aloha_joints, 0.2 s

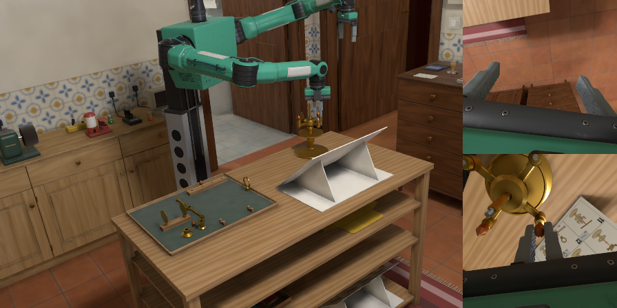R joints 82 6 -96 74 -96 81 -45, 623 64 211, 0 1 -100, 91 41 1, 13. L joints 106 57 -90 85 -82 104 -101, 623 420 483, 0 0 -100, -77 64 0, 110. Torso joints 754. Base. Camera 1444 -1738 902, -54 74 -40, 83 55 -10
[1.858, 0.993, -1.573, 1.485, -1.435, 1.822, -1.759, 1.00, 1.434, 0.110, -1.668, 1.297, -1.676, 1.415, -0.790, 0.12, 0.754, 0.000, 0.000, 0.000]

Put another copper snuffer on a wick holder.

[1.858, 0.993, -1.573, 1.485, -1.435, 1.822, -1.759, 1.00, 1.422, 0.109, -1.675, 1.292, -1.686, 1.402, -0.791, 0.00, 0.754, 0.000, 0.000, 0.000]
